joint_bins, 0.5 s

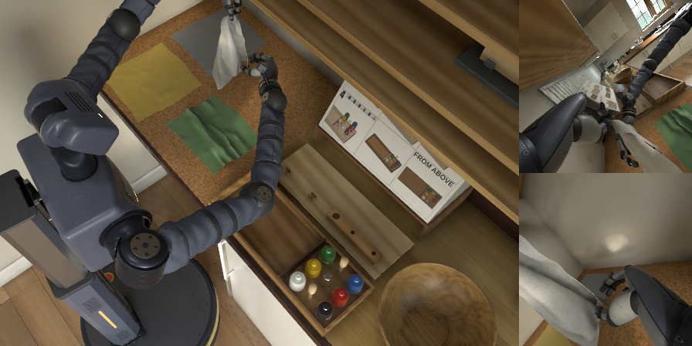R joints 70 -2 -71 53 -79 26 -145, 637 242 129, -27 88 -38, 96 29 0, 26, tips 15 26 125, 23 67 125, 6 67 125, -10 40 66, -21 39 60. L joints 89 39 -42 45 118 -102 -61, 611 278 320, 4 -43 -90, -10 89 -44, 0, tips 19 -51 120, 28 -57 126, 6 -49 123, -10 -43 56, -22 -42 51. Torso joints 700. Base. Camera 67 -691 1332, 27 42 -87, 84 -55 0

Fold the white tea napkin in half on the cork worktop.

138 128 111 127 147 120 126 68 128 128 128 128 128 128 128 128 128 128 128 128 128 128 128 128 128 128 128 128 128 128 0 128 128 128 128 128 128 128 128 128 128 128 128 128 128 128 128 128 128 128
